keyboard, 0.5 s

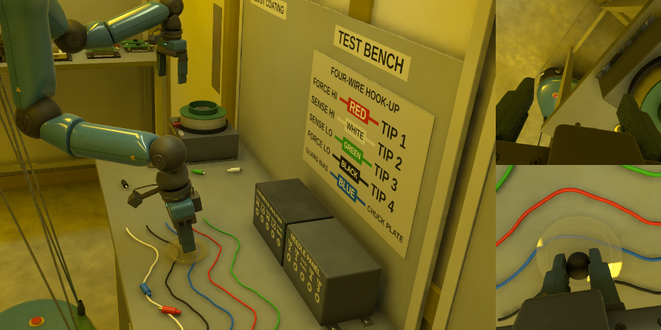R -101 680 1017, 17 98 5, 32 0 -95, 25. L -222 513 1728, 0 100 0, 72 0 -70, 94. Base. Camera 709, 2 43 90, 100 -5 0

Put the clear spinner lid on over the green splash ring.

R> a1 r54 w15 x4
